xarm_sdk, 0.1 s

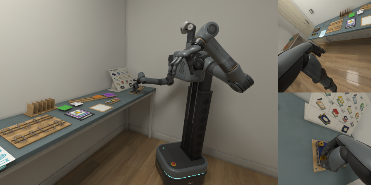R 406 -452 834, 1 1 -100, 24 -97 0, 13, tips 13 32 123, 25 62 124, 6 60 124, -14 43 57. L 386 468 1175, 0 0 -100, -100 0 0, 96, tips 17 13 122, 29 -106 123, 6 -107 125, -18 -107 121. Base. Camera 764 1084 1257, -25 -93 -27, -97 25 3
right.set_servo_cartesian([406.3, -452.1, 834.4, -179.8, -0.4, 13.7])
right.set_gripper_position(111)
right.move_thumb(12.7, 31.9, 123.2)
right.move_index(24.9, 62.1, 124.0)
right.move_middle(5.6, 59.8, 123.8)
right.move_ring(-13.5, 42.6, 56.6)
left.set_servo_cartesian([386.0, 468.1, 1175.1, -180.0, 0.0, -90.0])
left.set_gripper_position(850)
left.move_thumb(16.9, 12.7, 121.9)
left.move_index(29.1, -106.0, 123.5)
left.move_middle(5.6, -106.9, 124.6)
left.move_ring(-18.0, -107.0, 121.0)
base.move(0.0, 0.0, 0.0)

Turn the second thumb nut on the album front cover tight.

right.set_servo_cartesian([407.1, -451.7, 833.5, -179.9, -0.1, 7.9])
right.set_gripper_position(0)
right.move_thumb(21.7, 51.9, 116.2)
right.move_index(23.9, 54.1, 121.0)
right.move_middle(5.6, 52.8, 120.8)
right.move_ring(-13.4, 42.6, 56.5)
left.set_servo_cartesian([385.9, 467.6, 1175.2, -180.0, 0.0, -90.0])
